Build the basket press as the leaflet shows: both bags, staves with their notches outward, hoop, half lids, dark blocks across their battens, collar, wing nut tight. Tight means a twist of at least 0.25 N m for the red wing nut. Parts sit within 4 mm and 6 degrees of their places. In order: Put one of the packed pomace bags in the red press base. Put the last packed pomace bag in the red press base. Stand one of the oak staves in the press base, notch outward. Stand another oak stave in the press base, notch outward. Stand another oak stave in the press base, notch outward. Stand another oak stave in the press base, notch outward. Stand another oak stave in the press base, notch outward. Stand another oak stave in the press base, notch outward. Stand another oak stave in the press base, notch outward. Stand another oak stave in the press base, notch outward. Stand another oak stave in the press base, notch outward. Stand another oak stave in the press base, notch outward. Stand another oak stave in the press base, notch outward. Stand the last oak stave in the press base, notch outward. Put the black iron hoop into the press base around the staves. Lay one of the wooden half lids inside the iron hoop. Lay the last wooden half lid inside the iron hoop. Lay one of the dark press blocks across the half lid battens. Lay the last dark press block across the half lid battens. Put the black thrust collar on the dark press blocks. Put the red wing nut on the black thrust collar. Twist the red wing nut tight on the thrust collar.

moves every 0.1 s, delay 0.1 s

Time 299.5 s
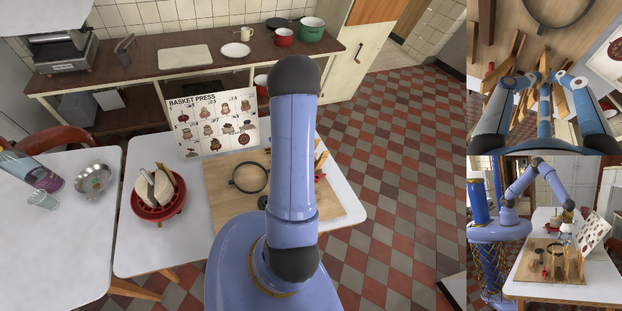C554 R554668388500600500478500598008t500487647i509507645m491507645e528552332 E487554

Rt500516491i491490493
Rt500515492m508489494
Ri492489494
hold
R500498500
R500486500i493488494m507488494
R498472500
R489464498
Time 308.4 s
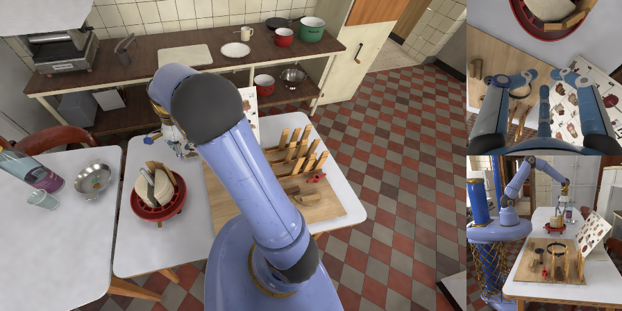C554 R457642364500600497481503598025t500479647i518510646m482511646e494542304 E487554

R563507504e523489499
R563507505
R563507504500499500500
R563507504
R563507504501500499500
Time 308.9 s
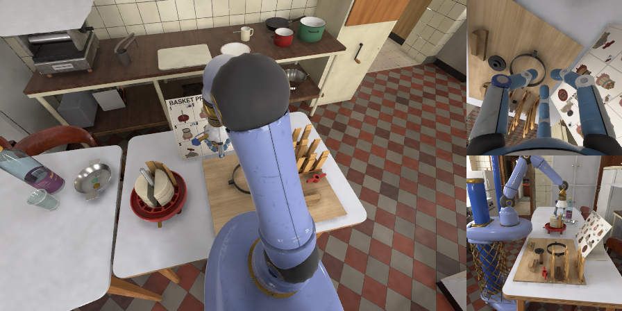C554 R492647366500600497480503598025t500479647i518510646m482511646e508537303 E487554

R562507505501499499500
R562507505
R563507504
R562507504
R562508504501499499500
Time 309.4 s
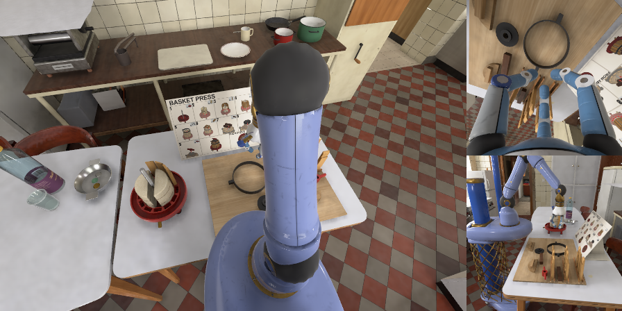C554 R527651368499600498479501598025t500479647i518510646m482511646e519536308 E487554

R562508505e517507517
R562507504
R560507504
R550506503501499499500
R538505503
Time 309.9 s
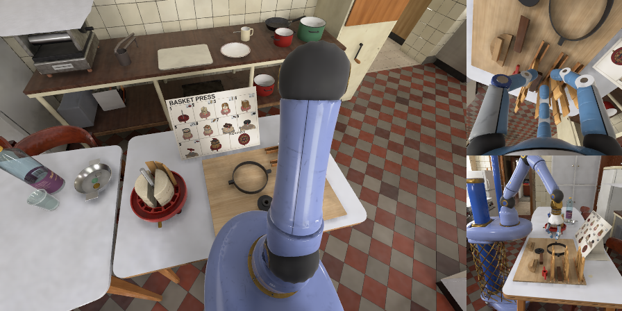C554 R562655371500600499478501597025t500479647i518510646m482511646e531540318 E487554

R521506502
R506508500
R500507500
R500504500
hold
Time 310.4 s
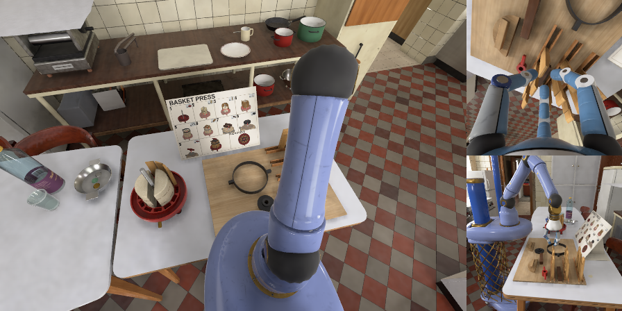C554 R573659371500600500477500597025t500479647i518510646m482511646e536543322 E487554

hold
R499500500
hold
hold
R500507500500501501500
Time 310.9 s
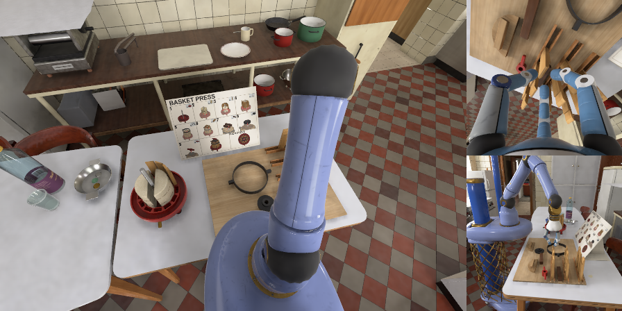C554 R572659371501600500477500597025t500479647i518510646m482511646e536544322 E487554

R499515501
R499518501
R500516500
R500509499
hold
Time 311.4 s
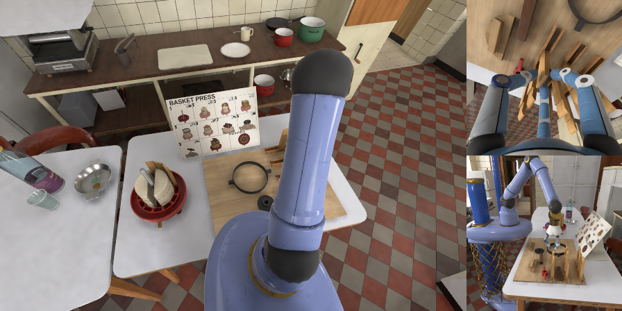C554 R572667372500600500478500597025t500479647i518510646m482511646e537547326 E487554

hold
Rt500503500i499499500m502499500
Rt500505500i497498500m503498500
Rt500505500m503498500
Rt500505500i496498500m504498500
Rt500505500i496498500m504498500
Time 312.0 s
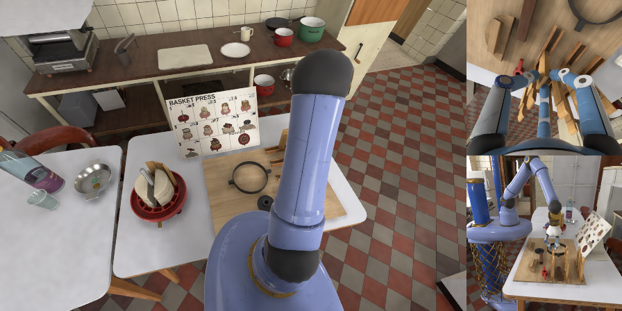C554 R572667372500600500478500597019t500483647i516509646m485509646e538547326 E487554

Rt500505500i496498500m504498500
Rt500499500i501500500m504497500
Rm504496500
Rt500499499m505496499
Rt500506498i495497498m503497498
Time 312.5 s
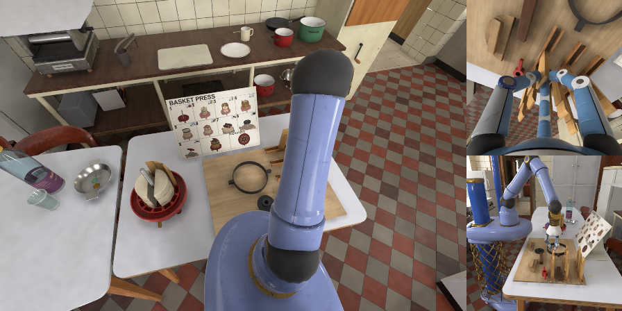C554 R572667372500600500478500597014t500484647i514509647m489507647e538547326 E487554

Rt500512495i488493495m508494494
Rt500517492i483490490m514491490
Rt500516492i486490491m514489489
Rt500516492i491490493m511489491
Rt500515493i492490494m510488492
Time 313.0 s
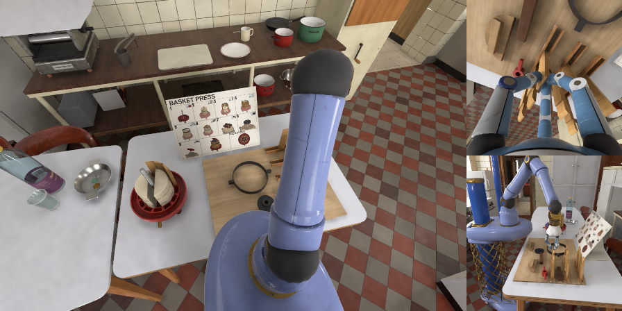C554 R572667372500600500478500597005t500487646i507507644m494507645e538547327 E487554

hold
hold
R500485500t500515492i493489494m509487492
R498470500
R487462499500499500500
R474460498500498500500
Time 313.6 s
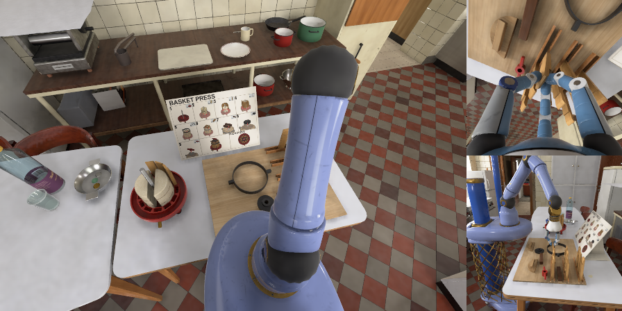C554 R571658371500600500477500597005t500487647i507506644m494506645e536544323 E487554

R458466497499497500500i494488494m508487493
R447474496499496500500
R441480496499495499500
R440482495499494500500t500516491m507487493
R439483495499494500500
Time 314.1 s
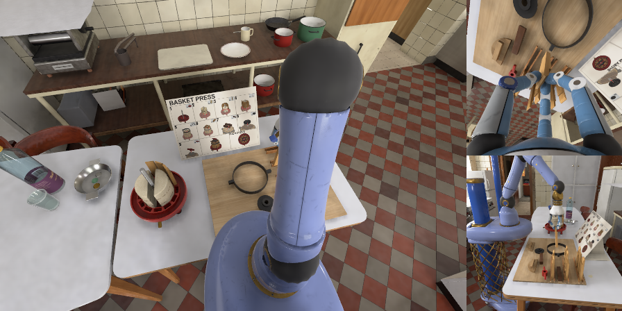C554 R545643369501600500470500595005t500486647i507506644m494506645e527534307 E487554

R439483495499495500500i495489495m506486493
R440483495499495501500
R440483495499495501500
R440483495499495500500
R439483496499495500500t500517491i496489495m505487494
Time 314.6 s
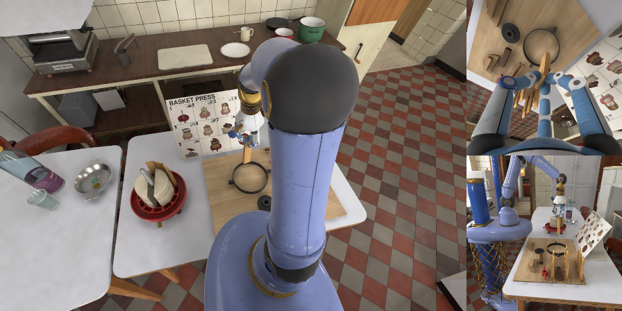C554 R511633366502600499461502592005t500486647i507505644m494505645e521531297 E487554

R440484495499495501500e482503499
R440484495499495501500i497488496m504486494
R439483495499495500500
R440483495499495500500
R440484495499494501500
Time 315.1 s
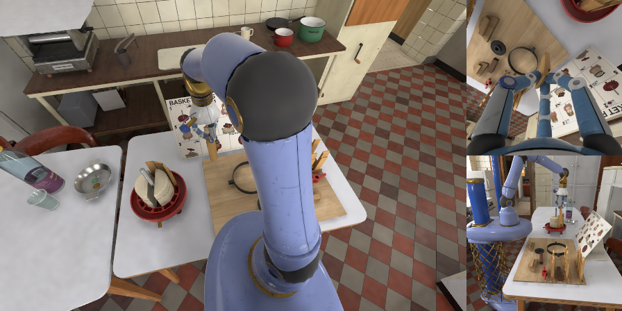C554 R478623364503600498452504588005t500486647i507505644m494505645e511533297 E487554

R441484495499495501500
R441484495499495501500
R441484495499495501500t500518490i498488495m504487494
R441484496499495500500
R440484496500495500500
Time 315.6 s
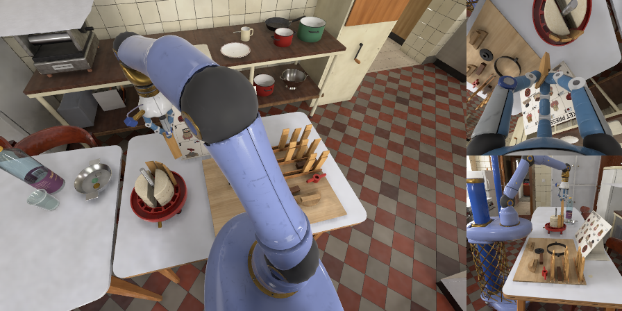C554 R444614361504600496444505582005t500486647i507505644m494505645e497540302 E487554

R440486496500495501500
R441489495499495501500
R450504496499495501500
R461522498500496501500
R476540499500498501500
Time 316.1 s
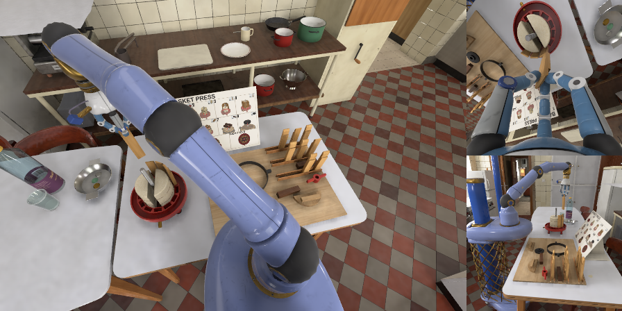C554 R414611358505600495436507577005t500486647i508505644m494505645e476561311 E487554

R489554500
R497557500
R501554500
R503544498t499519490i498489496
R505533497
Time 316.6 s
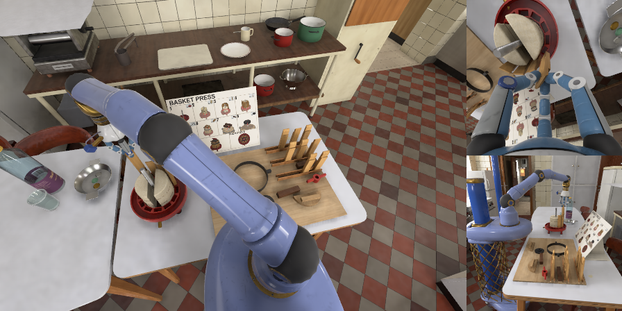C554 R409639357505600495435507576005t500486647i508505644m494505645e471568312 E487554

R504522498
R501513499
R500506500
R501503500
hold
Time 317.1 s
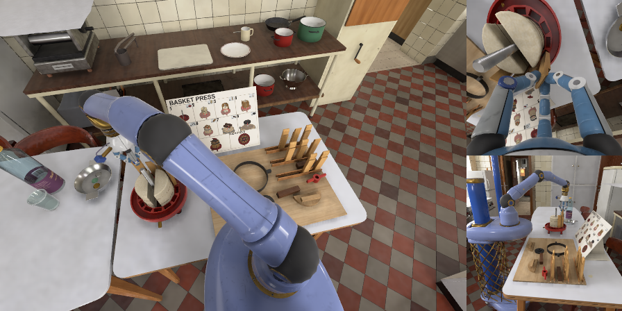C554 R410649357504600495435506576005t500486647i508505644m494505645e470568312 E487554

hold
R500500500
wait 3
R501501500
R502502500499501501500e499500498
R502504500e499500498
R501504500
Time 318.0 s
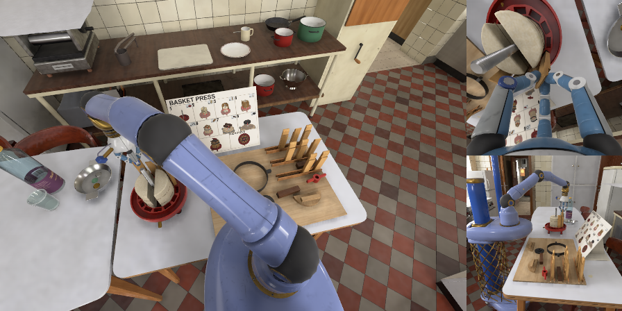C554 R411650357503600495436506576005t500486647i508505644m494505645e470568311 E487554

R500504500
R500505500
R500505500
R501505500
R501505500
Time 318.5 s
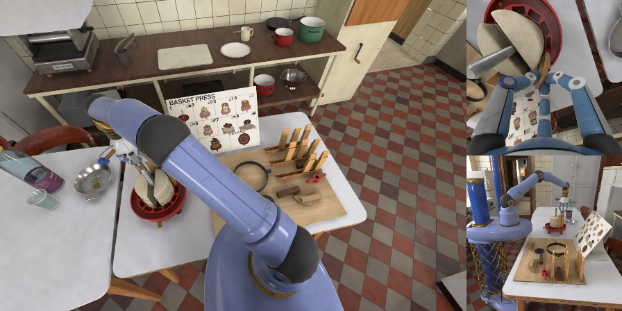C554 R411652357503600494436506576005t500486647i508505644m494505645e470569311 E487554

R500505500
R500505500
R500505500
R500504499
R500504500
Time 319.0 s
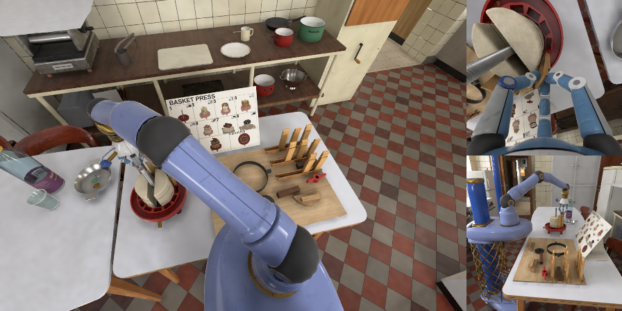C554 R411655357503600494436506576005t500486647i508505644m494505645e469570312 E487554

R500503500
hold
R500500500
hold
hold
Rt500510495i498495498m503495497
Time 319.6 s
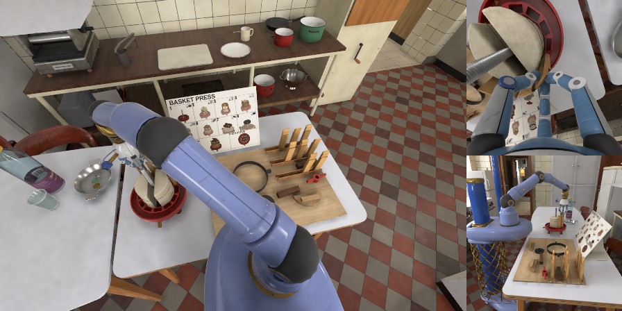C554 R411657357503600494436506576006t500485647i508506645m494506645e469570312 E487554

Rt500499500i499500500m501500500
Ri501500500m499500500
Rt500499500i502500500m498500500
Rt500499500i503501500m498501500
Rt500498500i503501500m497501500
Rt500497499i506503501m493503501
Ri506503501m493502501
Rt500499499i504502501m494502501
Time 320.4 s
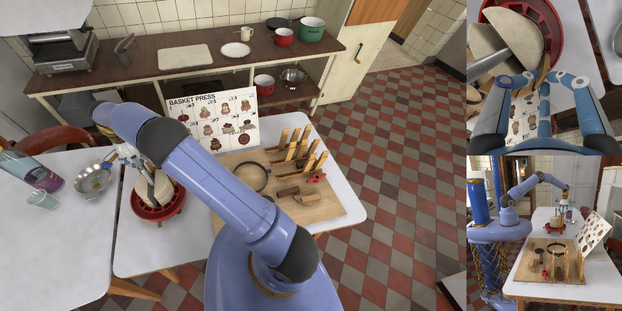C554 R411657357503600494436506576016t500481647i512508645m489508645e469570312 E487554

Ri503501501
Rt500501500
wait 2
R500485500
R502471500500501500500
R510465503
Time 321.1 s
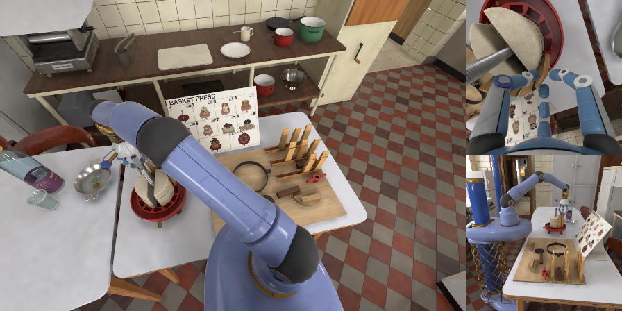C554 R411654357503600494436506576021t500481647i516509646m484509646e470569311 E487554

R519467507500501500500t500498500i502501500m498501500
R535478512500503500500
R550490517500504500500
R557499519500504499500
R558503520500505499500
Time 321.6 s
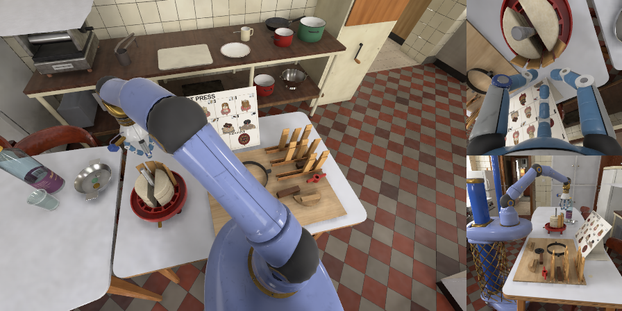C554 R426641362502600495439505579025t500479647i518510646m483510646e480556311 E487554

R558505520501505499500
R558506519501504499500
R558506519500504499500
R558505520500505500500
R559505520501505500500
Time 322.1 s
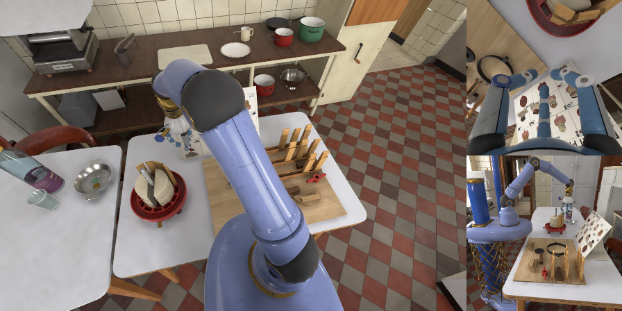C554 R458644373502600496446505584025t500479647i518510646m482510646e495547313 E487554

R559506520501505499500
R557505520501505499500e516498508
R557506520501504499500e515500509
R558506519501504500500e517501512
R559506519500505500500
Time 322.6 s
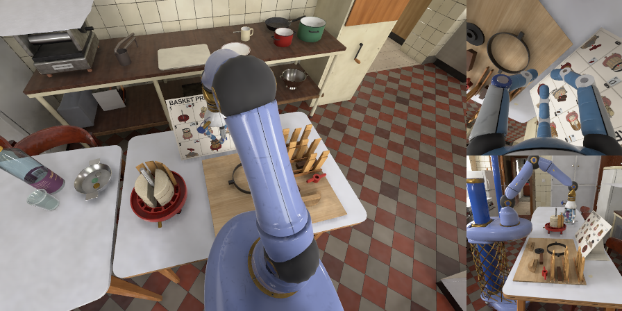C554 R490647384501600497455503589025t500479647i518510646m482510646e506545317 E487554

R558506520501505499500
R557506520501504499500
R558506519501505500500
R558505520501505500500
R557506520501504500500
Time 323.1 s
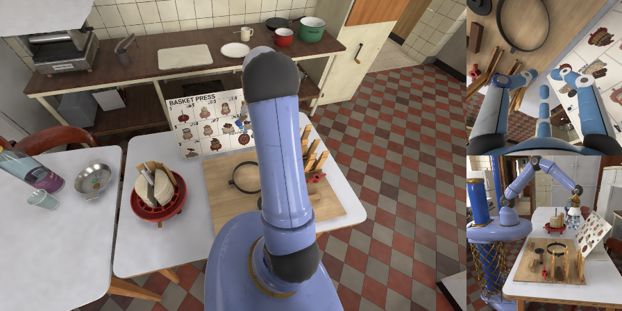C554 R523651395500600498463502593025t500479647i518510646m482510646e518548326 E487554

R557506519501504500500
R558506519501505500500
R558506520502505499500
R557506520502505499500
R556506519501505500500
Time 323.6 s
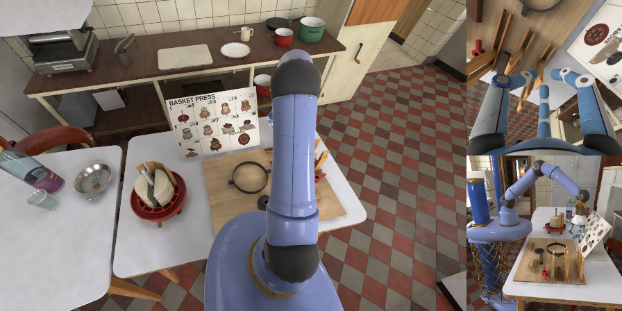C554 R555654406500600499471501596025t500479647i518510646m482510646e532557337 E487554

R547505515501504500500
R536504512501503500500
R519506506
R505509502
R499506501
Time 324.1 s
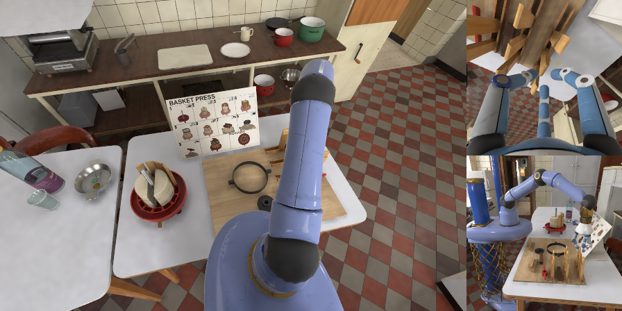C554 R577657413499600499477501597025t500479647i518510646m482510646e545569344 E487554

R499503500
hold
R500501500
hold
hold
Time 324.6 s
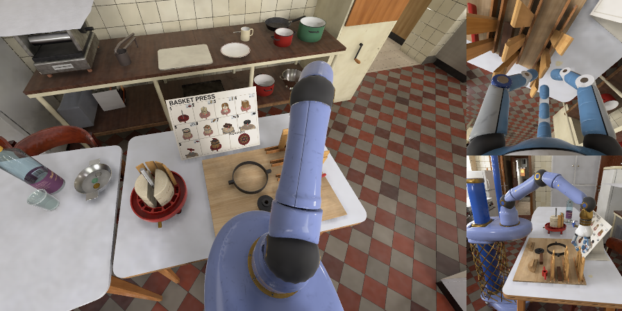C554 R578659413500600500477500597025t500479647i518510646m482510646e545570345 E487554

hold
R499507501
R499515501501500500500
R499518501
R500516500
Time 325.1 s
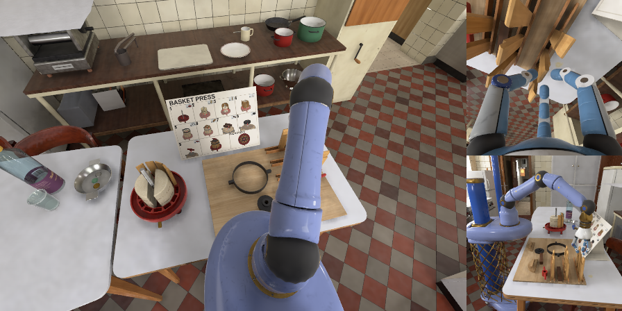C554 R577664414500600500477500597025t500479647i518510646m482510646e545571345 E487554

R500510499
hold
hold
Rt500503500i499499500m502499500
Rt500505500i497498500m504498500
Rt500505500
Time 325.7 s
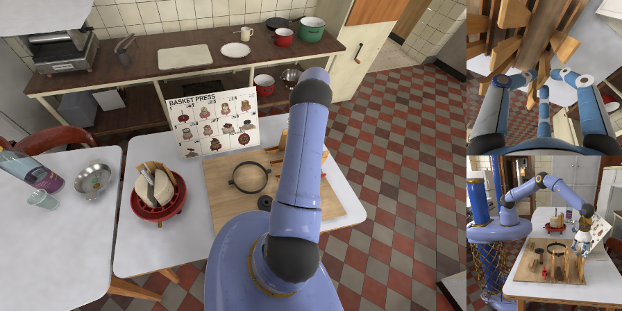C554 R577667414500600500477499597025t500480647i518510646m483510646e546573346 E487554

Rt500505500i496498500m504498500
Rt500505500i496498500m504497500
Rt500503500m504497500
Rt500500499i501500500m504497500
Rt500504498i498498499m503498498
